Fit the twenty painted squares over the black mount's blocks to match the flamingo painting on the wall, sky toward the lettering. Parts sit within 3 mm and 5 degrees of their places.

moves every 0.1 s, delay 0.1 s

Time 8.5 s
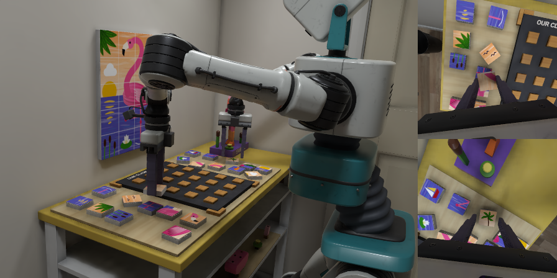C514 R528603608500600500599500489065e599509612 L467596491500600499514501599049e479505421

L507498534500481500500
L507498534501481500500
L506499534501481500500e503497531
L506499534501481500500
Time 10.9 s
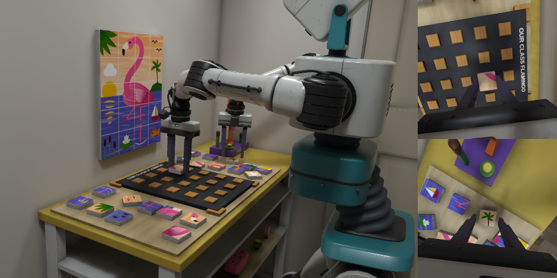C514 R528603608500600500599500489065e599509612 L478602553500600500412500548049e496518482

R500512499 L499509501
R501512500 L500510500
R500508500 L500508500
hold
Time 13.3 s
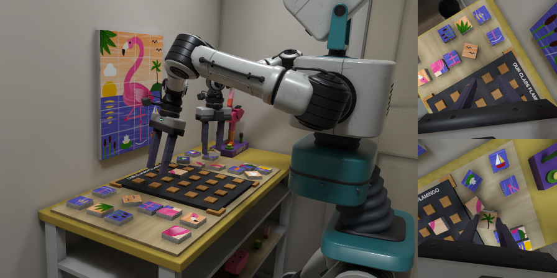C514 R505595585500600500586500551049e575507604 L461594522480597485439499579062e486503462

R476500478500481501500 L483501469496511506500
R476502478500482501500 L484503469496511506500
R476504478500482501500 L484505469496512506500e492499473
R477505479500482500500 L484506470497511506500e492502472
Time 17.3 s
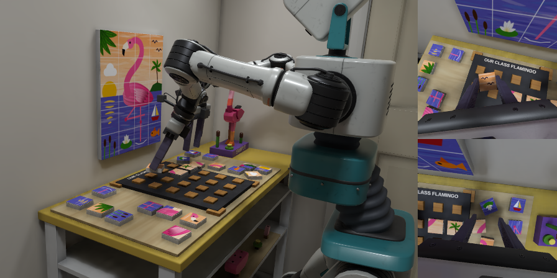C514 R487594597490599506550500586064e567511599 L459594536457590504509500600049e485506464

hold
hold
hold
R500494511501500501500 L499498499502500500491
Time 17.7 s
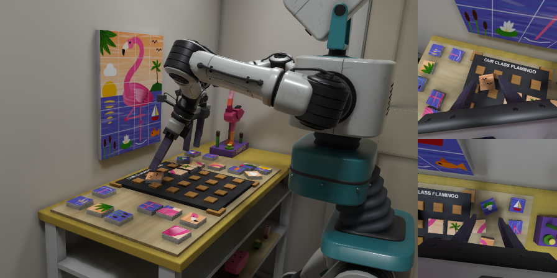C514 R487594597490599506550500586064e567511599 L459593536457590504509500600064e485506464

R501489523502501502500 L497496499504500501500
R502492533502501504500 L495497498505499501500
R501500539502501504500 L495499497506499501500
R501508542503502504500 L494501497507500501500
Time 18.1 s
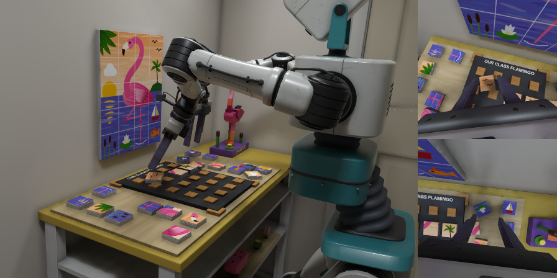C514 R487591609486599508551500586064e571511602 L458592536456589509508494600055e483505459

R501513541503502505500 L495502498507500501500
R502518534503501504500 L496503498505499501500
R501520525502500503500 L498505498503500500500
R500518513 L499509499502500500500
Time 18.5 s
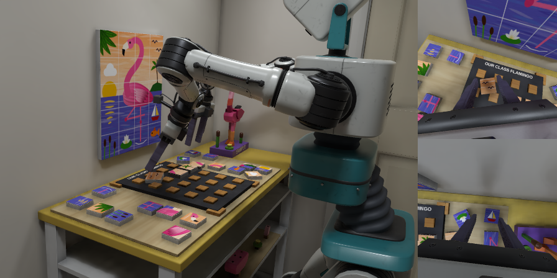C514 R488597625481597512553500585064e573516604 L456593535454587516508486599055e482506454

R500514504 L499511499
R499507500 L500507500
hold
R500500500
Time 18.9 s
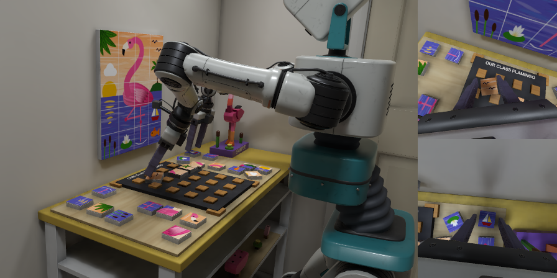C514 R487602627480597512553500585064e573518604 L456597535454587517508484598055e481508454

hold
L500501501
L500504502
L501508502
L502512502500501500500
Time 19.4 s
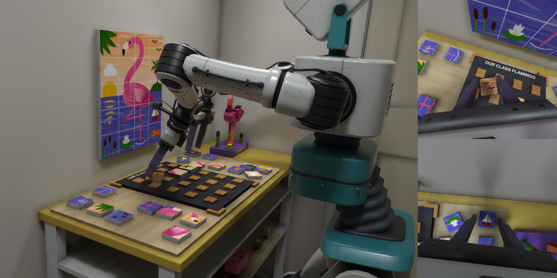C514 R487602627479597513553500585064e573518604 L456599535454587517508484598055e481509455

L501512502e501504504
L501507501
L500502501
L500500500
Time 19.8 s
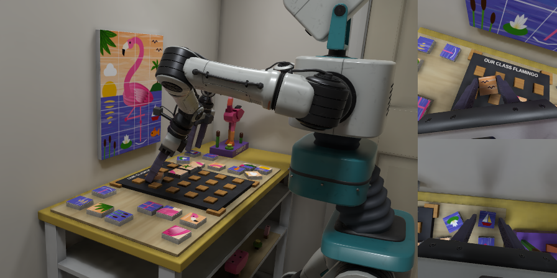C514 R487602627479597513553500585064e573518604 L456602536454587518509484598055e482510456

L500500500500500499491
hold
hold
hold
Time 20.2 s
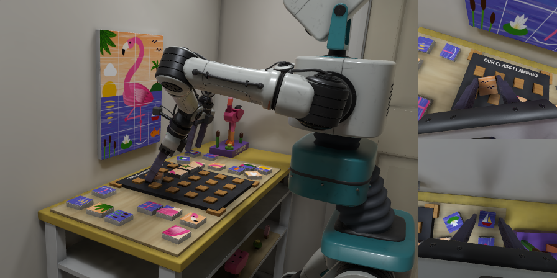C514 R487602627479597513553500585064e573518604 L456602536455587518508484598055e482510456

hold
hold
L500499500
L500492500500500500497
L500485502
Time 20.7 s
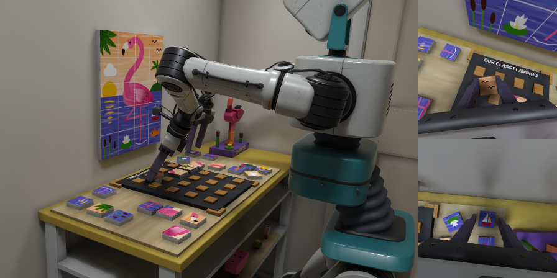C514 R487602627480597513553500585064e573518604 L456600536455587518508484598048e481510456

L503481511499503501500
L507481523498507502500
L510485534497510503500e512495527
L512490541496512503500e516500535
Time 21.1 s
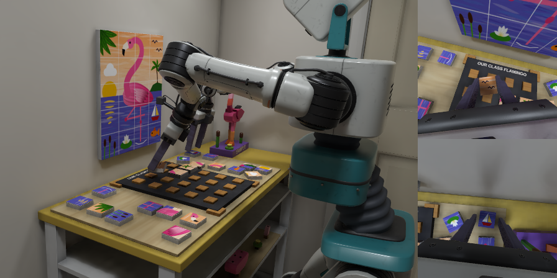C514 R487602627480597513553500585064e573518604 L459593545454587520518487598048e484507462

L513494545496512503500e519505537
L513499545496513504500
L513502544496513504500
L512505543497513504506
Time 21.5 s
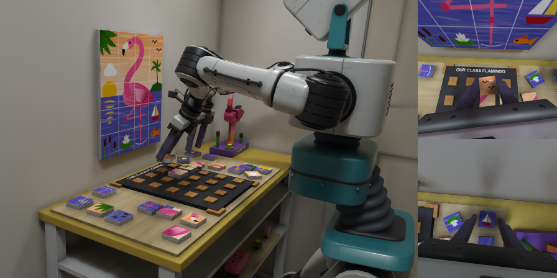C514 R487602627480597513553500585064e573518604 L464592562454586522535495594049e491509474

L510511537498511504500
L508515527499508503500
L504516514500504502500
L500514504
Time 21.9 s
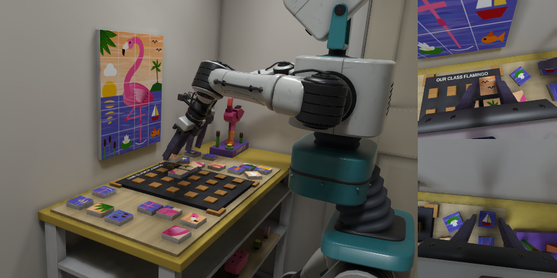C514 R487602627480597513553500585064e573518604 L468598577454585525548500588048e502519488

hold
L500502500
hold
hold
R500505500 L501503500500500500508
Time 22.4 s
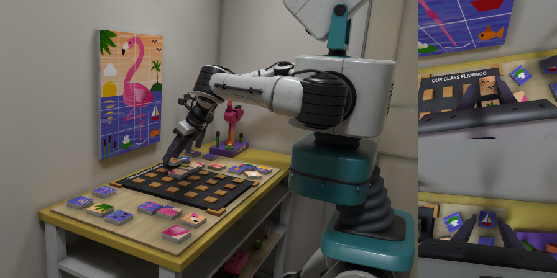C514 R487602627479597513553500585064e573518604 L468600577454585525548500588048e502521488

R500510500 L501506500e502500503
R500512500 L500509500
R500512500 L500509500
R500508500 L501509500
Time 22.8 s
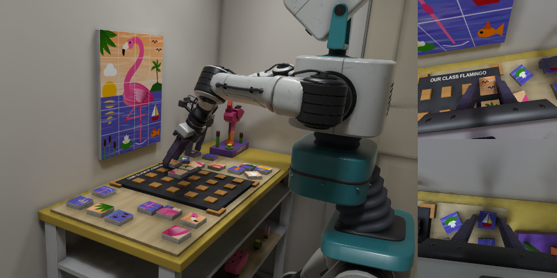C514 R488607627479597513553500585064e572521604 L468601577453584526548500588048e503521488

L501509500499501499500
hold
R499501501500501500482 L501509500499500499510
L501508500500500499507
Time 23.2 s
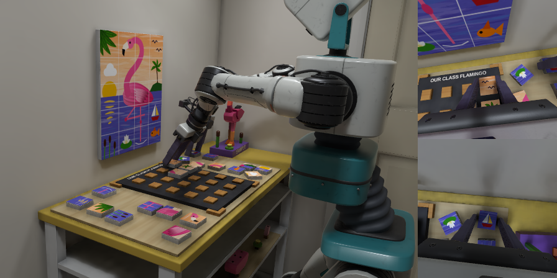C514 R488608627479597513553500585064e572521604 L468601577452584525548501588048e503521489

hold
hold
hold
L500500499
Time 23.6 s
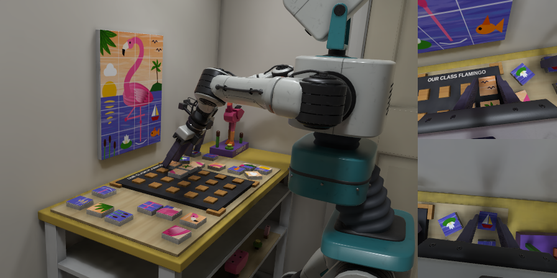C514 R487608627479597513553500585049e572521604 L468603577453585526548500588055e503522489

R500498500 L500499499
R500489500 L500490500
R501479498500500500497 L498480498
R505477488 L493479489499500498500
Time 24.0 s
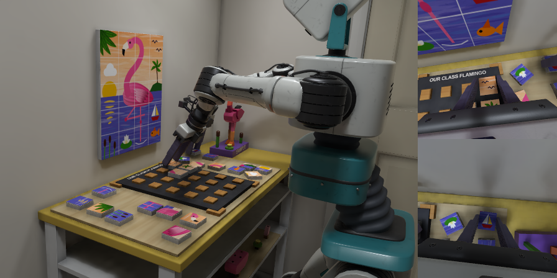C514 R487604627479597513554500584049e572520604 L468601577453585525548500588055e502521488

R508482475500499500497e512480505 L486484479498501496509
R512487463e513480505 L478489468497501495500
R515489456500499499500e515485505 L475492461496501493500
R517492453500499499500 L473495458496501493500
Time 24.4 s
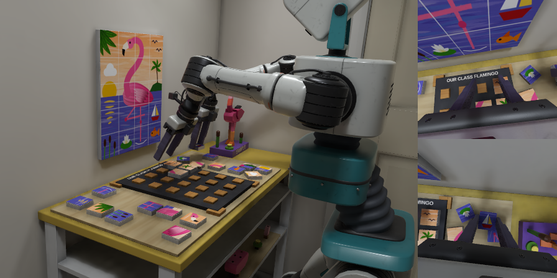C514 R493596612479597513552500585049e579511607 L459594563460589522549500587064e492514476

R517494452 L473497458496501493500e479494466
R517496452499499500506 L472499458496501493500e483494468
R517497453499498500500 L473500459496501494500
R516498453 L473502458495501494500
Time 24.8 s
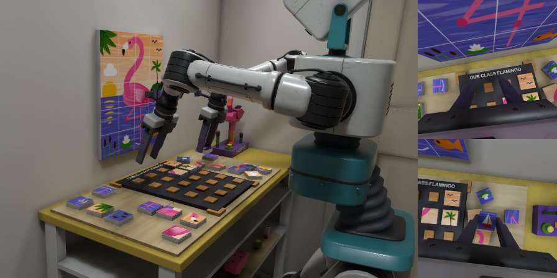C514 R499594593478597513551500586048e582508607 L449593547469593519551500586064e485512465

R516499452499499499500 L473503458495501493500
R516500452 L472503458496501493500
R516501453500498499500e486493492 L472504458496501494500
R517503453e484494491 L473506459496501494500
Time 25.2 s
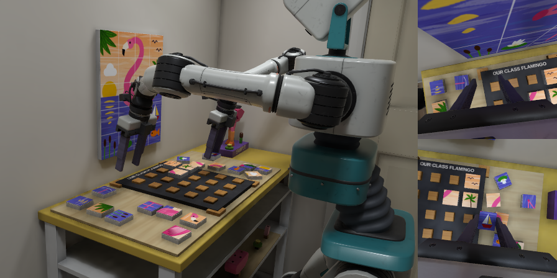C514 R507594570479597513549499587048e578504605 L435594526480597513553500585064e479515450

R516506454499499500500e482498490 L474509460496501494500
R513510461499499500500 L478512466496501495500
R510512471 L484514475497500496500
R506513485 L491514487
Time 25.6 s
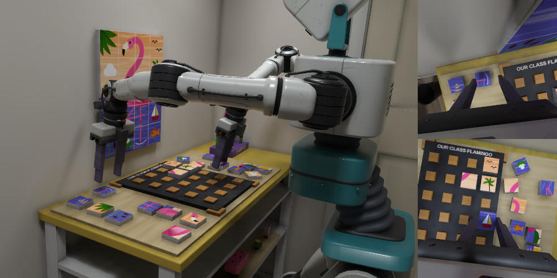C514 R514598553479597512548500588048e570505600 L426599511488599508554499584064e478519446

R502513496 L497513496
R500508500 L500508500
hold
R500500500
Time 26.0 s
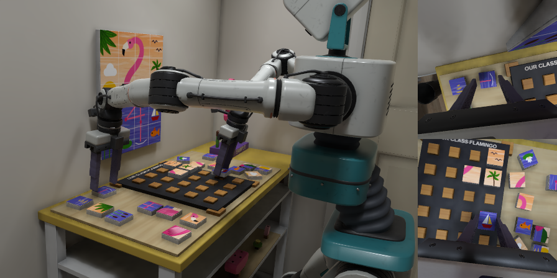C514 R514601552479597512548500588048e569507600 L425603510488599508553500585064e478521447

R500500500
R500501500500500500508
R500503500 L500504501
R500507500499499500500 L500509501e500501506
R500510500 L500512501
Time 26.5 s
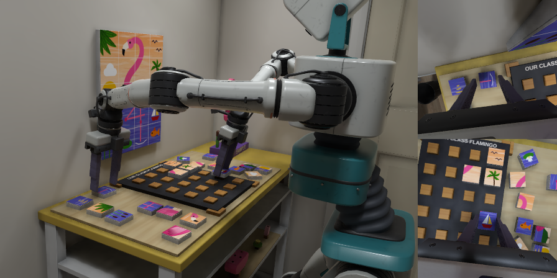C514 R514603552479597511548500588048e569507600 L425605510488599507553500585064e478522447

R500510500 L499511500
R501508500 L500508500
R501508500500500499500
L500501501
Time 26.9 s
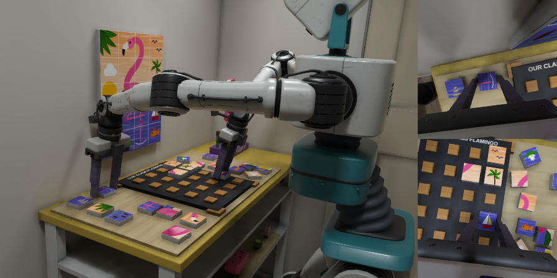C514 R514604552478597512548500588048e568508600 L425608510488599508553500585064e478523448

R501506499499500499510 L500501500500501500482
R501505499499500499507
hold
hold
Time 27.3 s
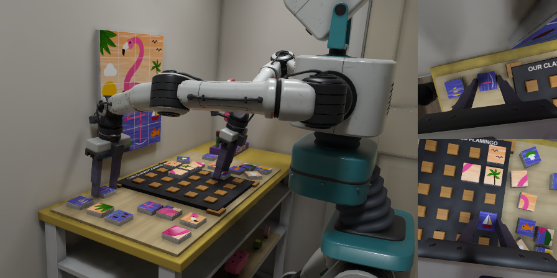C514 R514605552479597511548500588057e568509600 L425608510488599508554500584049e478523448

hold
hold
R500498500 L500498500500499500497
R500489500 L500488500
